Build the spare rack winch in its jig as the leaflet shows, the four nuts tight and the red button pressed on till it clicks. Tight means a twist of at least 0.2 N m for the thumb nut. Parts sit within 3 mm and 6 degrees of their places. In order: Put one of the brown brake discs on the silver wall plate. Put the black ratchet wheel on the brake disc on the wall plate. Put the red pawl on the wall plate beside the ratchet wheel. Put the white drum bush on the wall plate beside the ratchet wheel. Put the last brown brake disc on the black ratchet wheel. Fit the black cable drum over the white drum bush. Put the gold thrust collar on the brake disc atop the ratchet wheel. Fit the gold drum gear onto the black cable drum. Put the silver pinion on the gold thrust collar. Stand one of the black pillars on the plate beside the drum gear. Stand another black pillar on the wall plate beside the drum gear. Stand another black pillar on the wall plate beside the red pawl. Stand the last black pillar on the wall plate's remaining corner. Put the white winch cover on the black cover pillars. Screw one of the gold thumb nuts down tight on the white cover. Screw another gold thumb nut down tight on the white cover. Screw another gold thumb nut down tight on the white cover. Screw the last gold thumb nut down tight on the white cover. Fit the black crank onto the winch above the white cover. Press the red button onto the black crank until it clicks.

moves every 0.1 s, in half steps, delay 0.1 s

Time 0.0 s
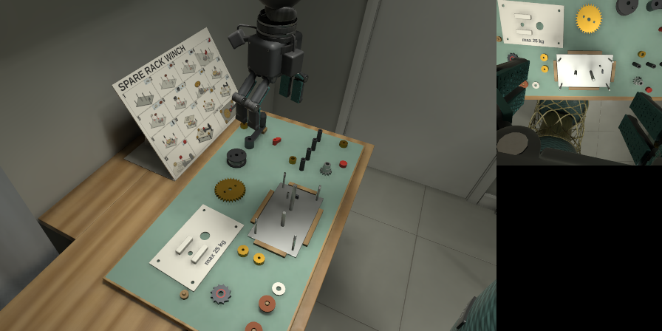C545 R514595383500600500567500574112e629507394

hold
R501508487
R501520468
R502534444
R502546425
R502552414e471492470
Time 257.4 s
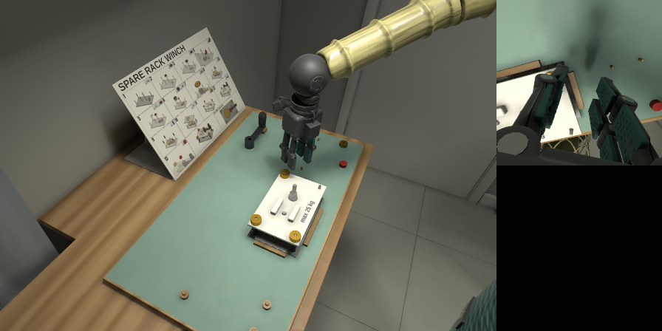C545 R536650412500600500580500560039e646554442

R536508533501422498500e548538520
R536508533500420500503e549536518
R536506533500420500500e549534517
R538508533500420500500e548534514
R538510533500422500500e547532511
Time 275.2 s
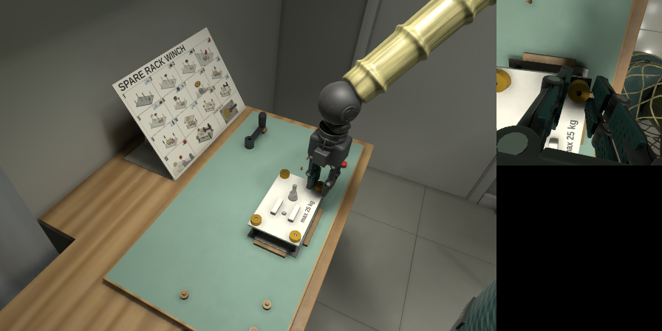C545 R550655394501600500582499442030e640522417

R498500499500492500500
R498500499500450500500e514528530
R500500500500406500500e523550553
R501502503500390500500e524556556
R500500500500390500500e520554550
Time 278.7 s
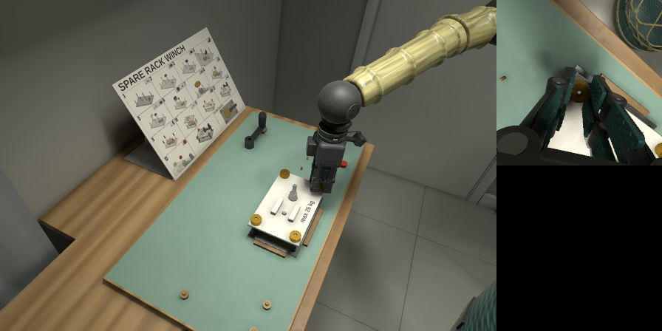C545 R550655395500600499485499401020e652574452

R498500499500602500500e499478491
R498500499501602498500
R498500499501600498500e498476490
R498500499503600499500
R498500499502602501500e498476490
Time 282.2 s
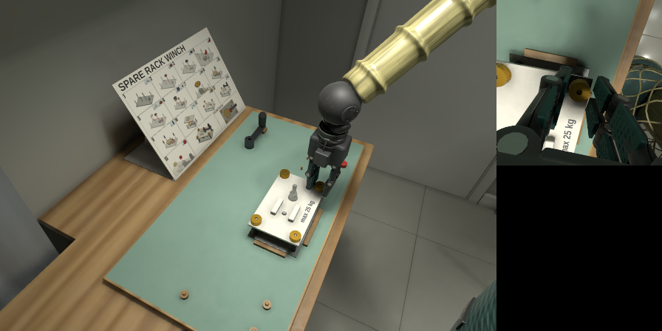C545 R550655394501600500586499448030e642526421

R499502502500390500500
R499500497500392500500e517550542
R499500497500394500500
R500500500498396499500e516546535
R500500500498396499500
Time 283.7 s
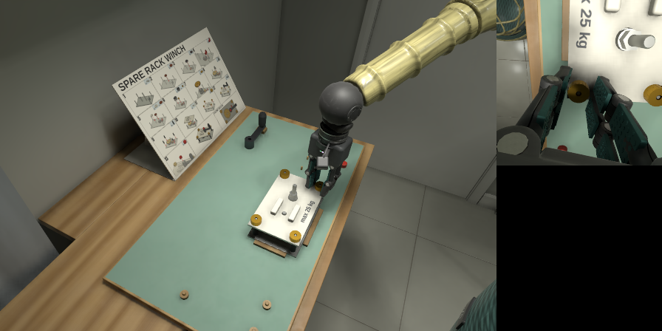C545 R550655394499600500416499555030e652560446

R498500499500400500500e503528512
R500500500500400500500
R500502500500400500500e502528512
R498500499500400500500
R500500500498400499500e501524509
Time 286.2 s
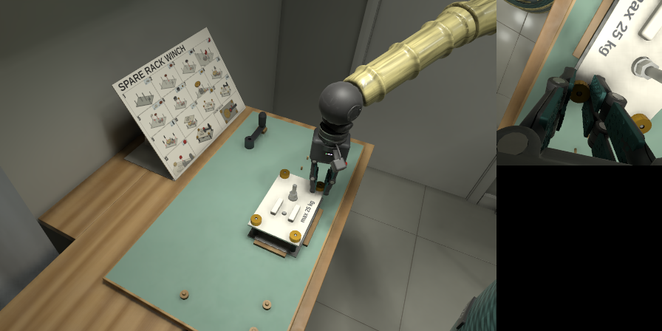C545 R550655394499600500405500530020e652563447

R498500499501600498500e493470486
R498498499501600498500e493470486
R498498499502600501500
R498498499502602501500e493466480
R498498499500604500500
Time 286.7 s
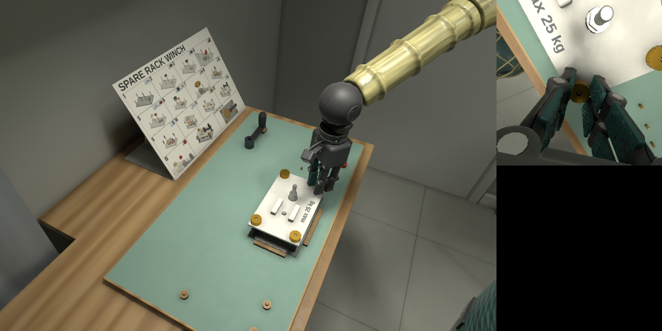C545 R550656394499600500470500595020e650554443

R500498500500604500500e490466478
R500498500501604498500
R500498500501604498500e488460473
R498498499501606498500
R500498500503606499500e485456468
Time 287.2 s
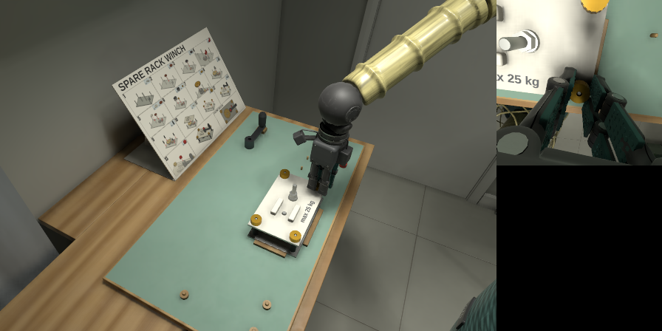C545 R550656394500600500564500577020e648545437

R501498498503606499500
R501498498500606500500e484452461
R501498498500608500500e481452457
R501498498500608500500e479448452
R501498498500598500500e479452452
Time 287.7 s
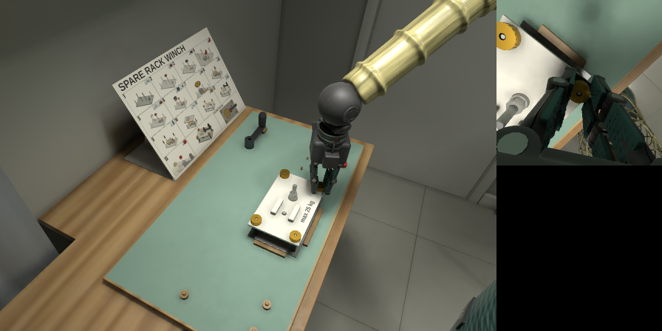C545 R550656394500600500599500485020e644532427

R501498498501554498500
hold
hold
R500498500500500500510
hold
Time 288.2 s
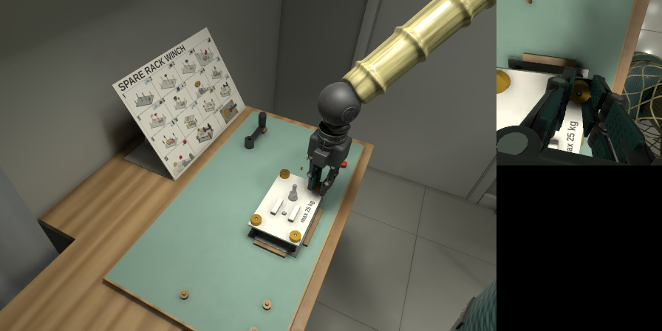C545 R550656394501600500582499443020e641525420

hold
hold
R499500497500498500500
R499500497500466500500e509520519
R500500500500420500500e520542541
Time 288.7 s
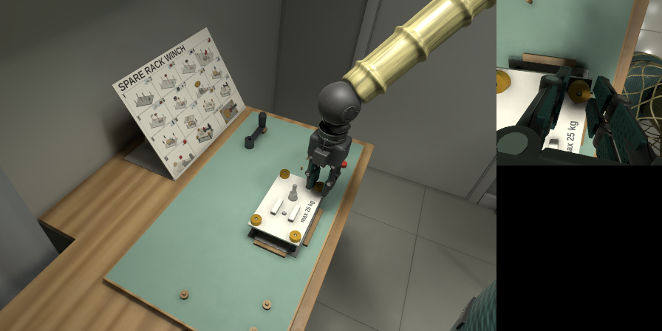C545 R550656394501600500582499443030e641525420

R501500503500396500500e522552551
R500500500500392500500e519552547
R499500497500392500500e515550541
R501500498500394500500e515548537
R500502500500396500500e512544533
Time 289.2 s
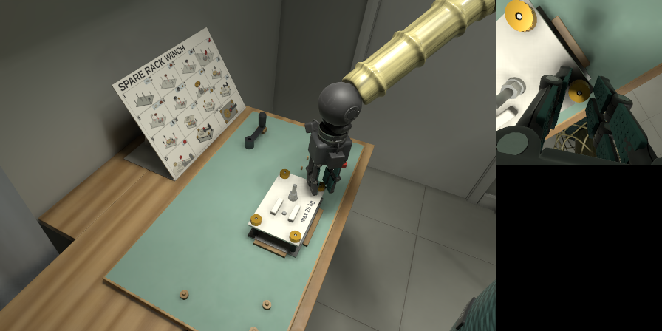C545 R550655394500600500595499531030e646538432

R500502500500396500500e511542531
R498500499500394500500e510540528
R498500499500396500500e509540525
R500500500500396500500
R500500500500396500500e508536521
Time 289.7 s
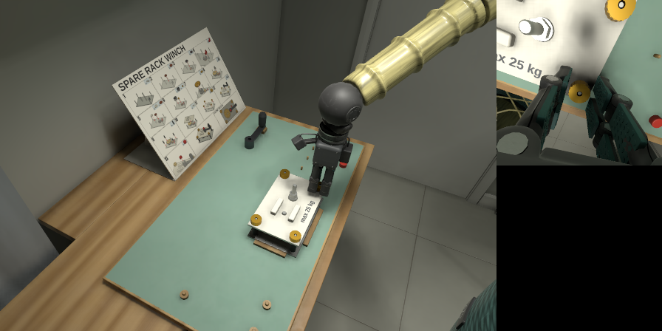C545 R550655394500600501524499597030e649550440

R499500497500400500500
R500500500500400500500e507534518
R500500500500400500500
R500500500500400500500e506532516
R498500499500400500500
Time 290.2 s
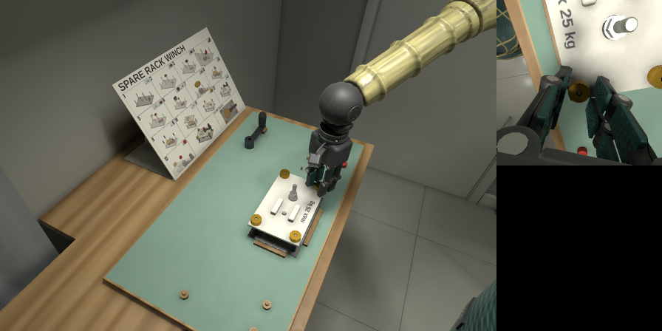C545 R550655394499600500440499580030e651559445

R498502499500400500500e505530515
R501500498500400500500
R501500498500402500500e503526512
R498500499500400500500
R500500500500400500500e502526510
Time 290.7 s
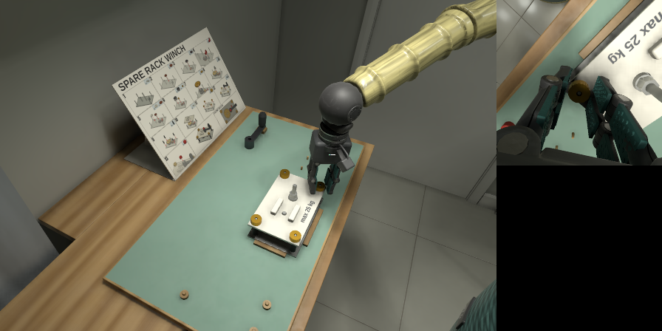C545 R550655394499600500401499487030e652567449

R500500500498400499500
R500500500498400499500e502524510
R501500498500400500500
R499500497499400502500e501520507
R500500500500402500482e501524509
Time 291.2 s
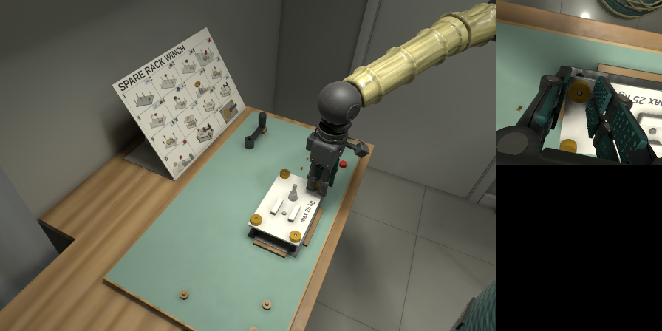C545 R550655395500600499455500411030e652573451

R500500500500436500500
R498500499500476500500
hold
R498500499500504500500
R500500500500536500500
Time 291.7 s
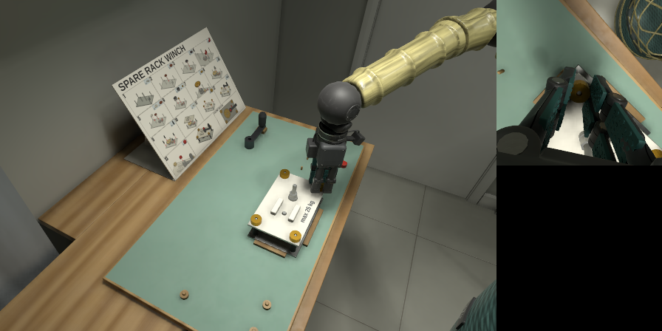C545 R550655395501600500502499400021e652576452

R500500500500576500500e502488496
R498500499500596500500
R498500499500602500500e500480494
R498500499500602500500
R498500499500600500500e499478491
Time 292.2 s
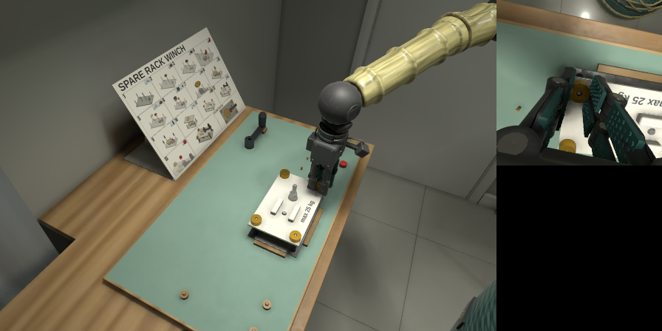C545 R550655394500600499439499421021e652572451

R498500499500600500500
R498500499500602500500e498478490
R498500499501600498500
R498500499501600498500e496476490
R498500499501602498500
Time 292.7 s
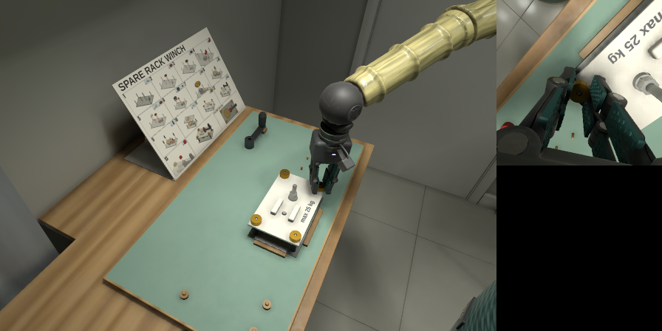C545 R550656394499600499400499506021e652565448

R498500499500600500500e495472487
R498500499500600500500e495472487
R498500499501600498500e493472486
R498500499501602498500
R498500499500600500500e492468483
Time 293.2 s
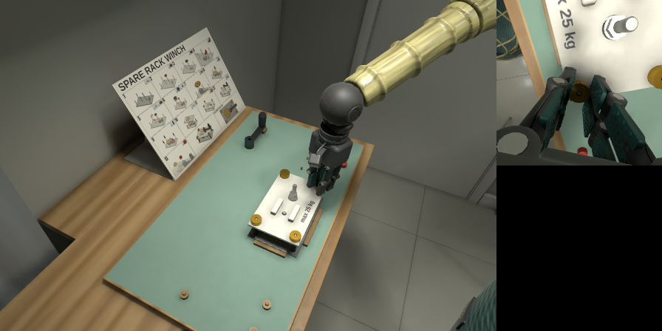C545 R550656394499600500448499586021e651558445

R498500499500600500500
R498500499500594500500e491468481
R498500499500572500500
R498500499500554500500e494482489
R500500500500546500500
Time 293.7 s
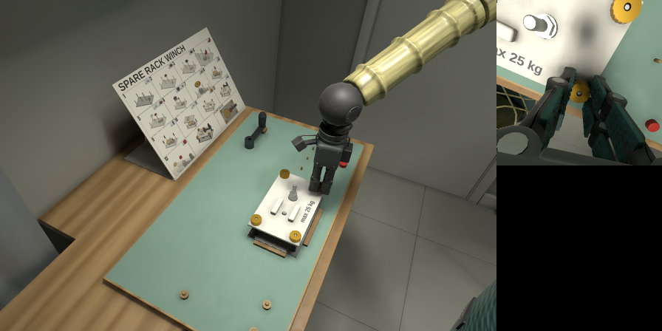C545 R550656394500600501533500595021e649549440

R500500500500544500500e496484490
R500500500500546500500
R500500500500542500500e494486489
R498500499501530498500
R498500499500522500500
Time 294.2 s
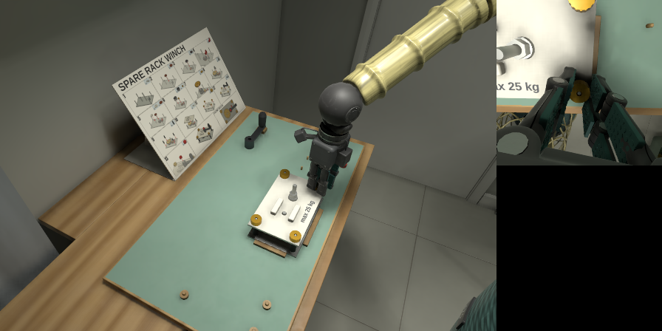C545 R550656394500600500568500573021e648545437

R500500500500492500500
hold
hold
hold
hold
R500500500500496500510
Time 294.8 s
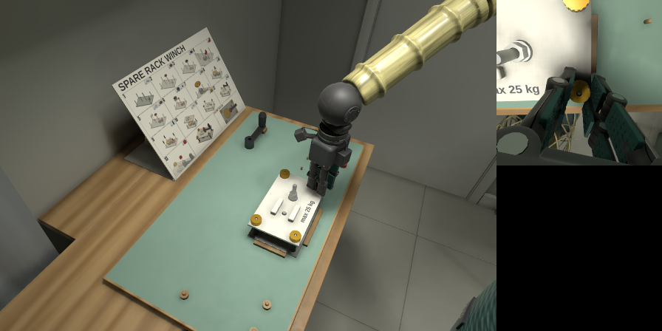C545 R550656394500600500570500572021e648544436

hold
hold
hold
hold
hold
R500500500500500500481
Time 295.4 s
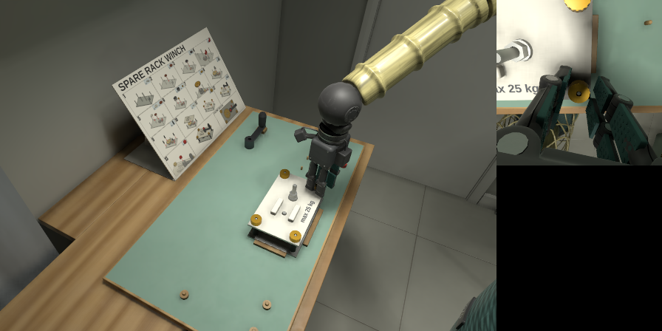C545 R550656394500600500569500573031e648544437

hold
hold
hold
R500500500500504500500
R500500500500508500500
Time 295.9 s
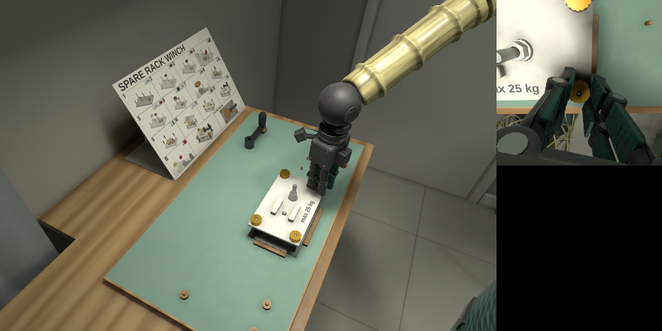C545 R550656394500600500569500573021e648544437

R500500500500512500500
R500500500502514501500e501498498
R500500500502512501500
hold
hold
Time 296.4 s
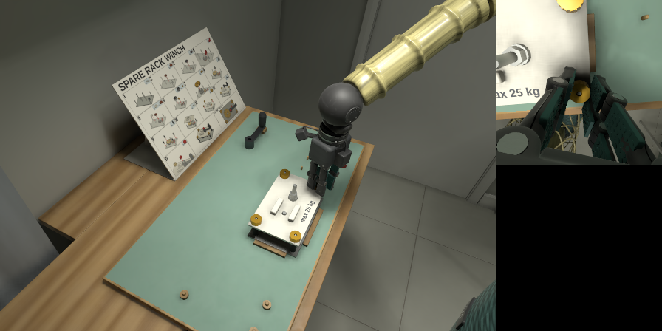C545 R550656394500600501574500567021e648544436

hold
R500500500500502500510
R500500500500502500509
hold
hold
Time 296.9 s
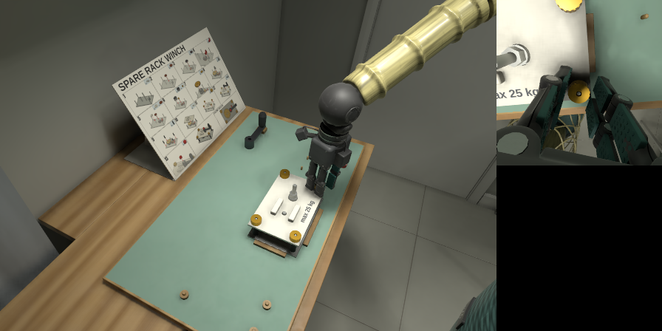C545 R550656394500600500574500567030e648544436

hold
hold
R499476502500502500500
R494456508500506500507
R473466532500520500500e500492496
R448490561500538500513e476502501
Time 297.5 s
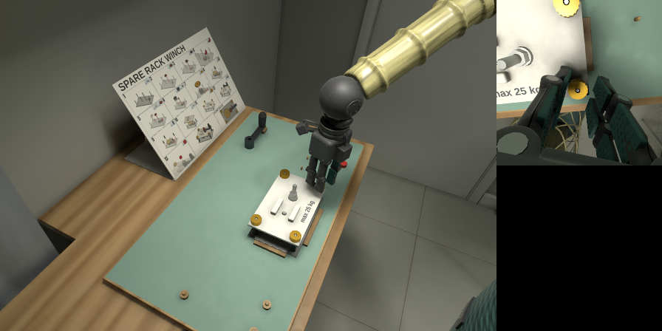C545 R549651395500600500576500565031e650542435

R434504579500546500500e461504499
R433504580500548500506e456504497
R434498579502550501500e452504495
R434500579502550501503e450504496
R432506580502550501500e445508496
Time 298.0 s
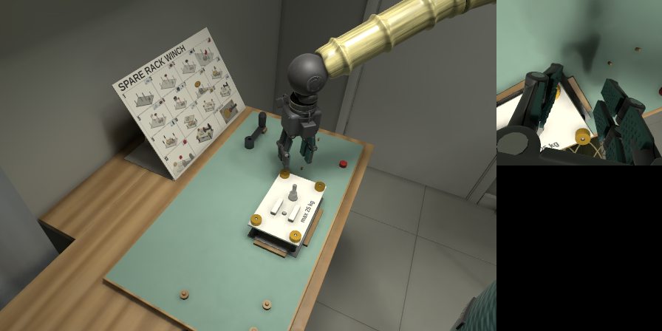C545 R535650413500600500594500533051e640543435

R432510580502548501500e441512495
R434510579502548501500e441516495
R434512579502550501503e440518494
R438514576501546503500e440520494
R443516569501542503500e443524496
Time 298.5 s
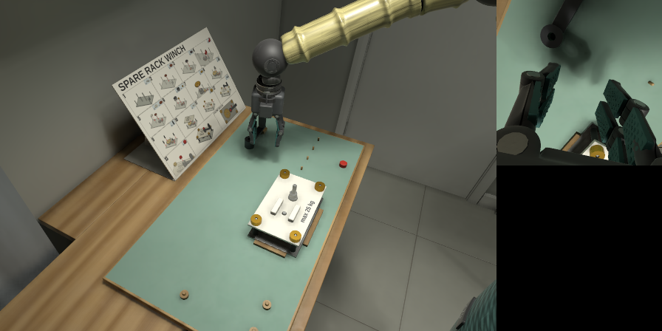C545 R514652437501600499598499481057e624547433

R460520548504530502500e458522497
R479524524504516502500
R492516509
hold
hold
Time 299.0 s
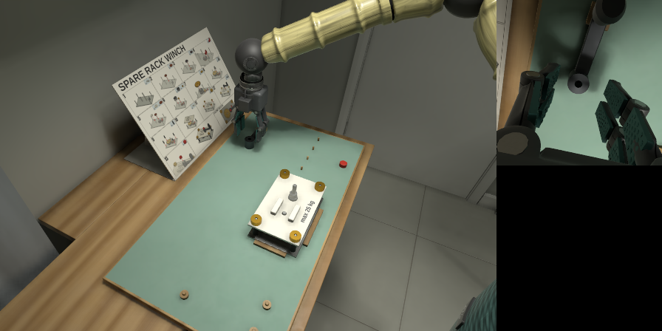C545 R505658448500600500591500458057e614553433

hold
R500514500500504500486
R500528500500506500485
R498536499
R500534500
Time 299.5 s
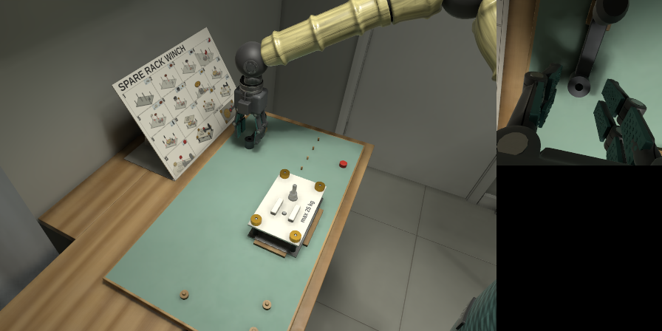C545 R505661448500600500590500456043e613553433

R500526500
R500516500e500510506
Re501508507
R501502498
hold
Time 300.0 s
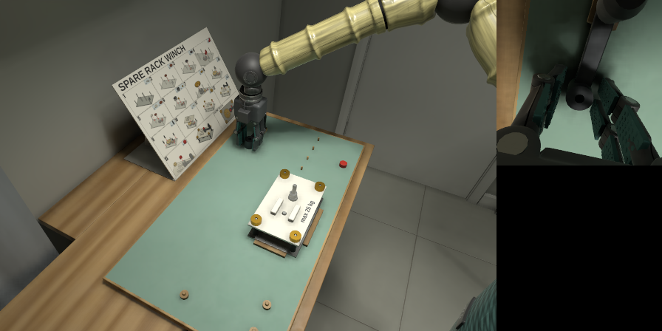C545 R505667449500600500590500456042e611556434

R498500499500500500473
R500498500
hold
hold
hold
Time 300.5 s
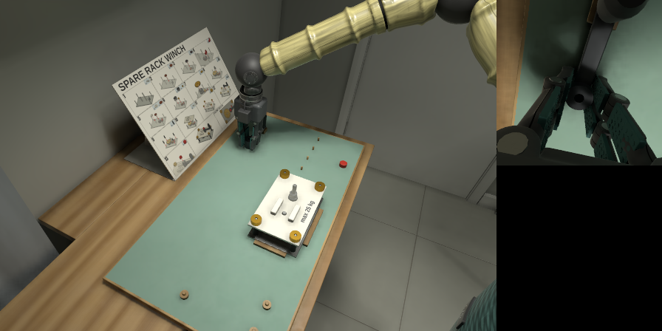C545 R505667448500600500590500456025e611556434

hold
R499474497
R503450493
R514434467e526460485
R527432437e534450482
R534436421e536442476
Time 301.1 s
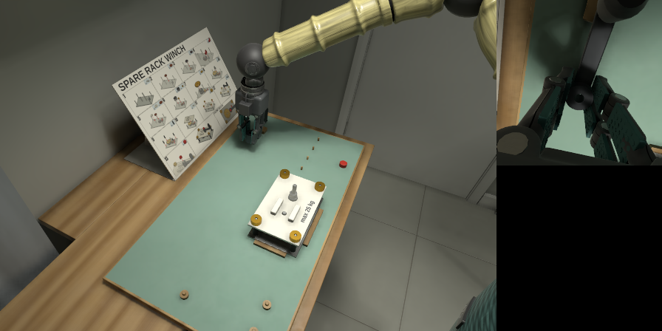C545 R505660447500600500590500456025e615551432

R536444415e537444474
R538452410e535450474
R539458408e533452473
R540464406e530454471
R540470402e526458470
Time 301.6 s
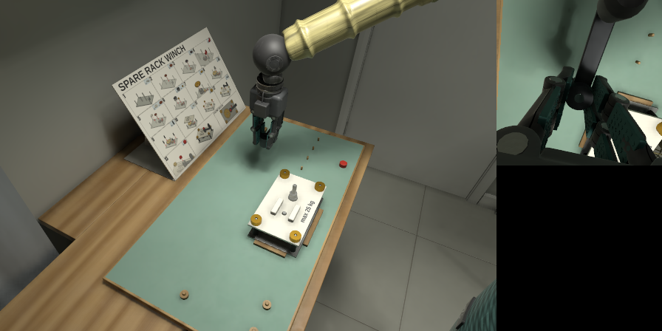C545 R516644422499600501590501456025e625535425

R540480400e521462470
R542490401e517464470
R541496402e512466471
R537500412e507472473
R527508436
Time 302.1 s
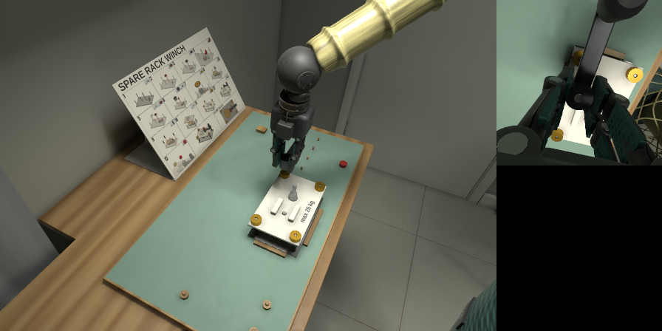C545 R527639398499600501590501456025e631524417

R515514461
R505512483
hold
hold
hold
